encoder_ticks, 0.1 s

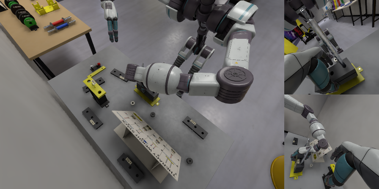R joints 148 83 -105 123 113 -47 -14, 602 -272 389, 20 24 -95, 59 75 31, 66, tips 21 14 153, 29 101 155, 6 101 155. L joints 123 22 -109 96 128 -87 -115, 575 -3 115, 1 2 -100, 100 -2 1, 68, tips 21 -13 153, 30 -101 155, 5 -101 154. Torso joints 435. Base. Camera 985 303 881, -38 -33 -87, -70 72 3
3732,2992,854,3453,3335,1517,1885,66,21,14,153,29,101,155,6,101,155,3449,2300,803,3141,3502,1056,742,68,21,-13,153,30,-101,155,5,-101,154,435,0,0,2048

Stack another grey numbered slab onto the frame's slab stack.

3729,2994,854,3448,3339,1516,1877,69,21,12,153,29,103,155,6,103,155,3454,2302,808,3143,3505,1052,745,66,21,-15,153,30,-101,155,5,-101,154,435,0,0,2048
